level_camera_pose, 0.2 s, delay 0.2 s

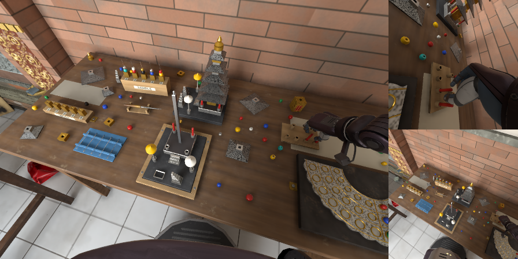R 374 468 299, 28 94 19, -55 0 83, 11, tips 13 22 105, 13 56 106, 5 36 62, -8 34 55, -18 33 50. Base. Head 7 56. Camera 1321, 0 83 56, 100 0 0
R594617325528594519445500583011t500500500i500500500m500500500r500500500l500500500 B500500500 E500500

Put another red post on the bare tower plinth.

R594617325528594519445500583002t500506500i500494500r500500499 E499500
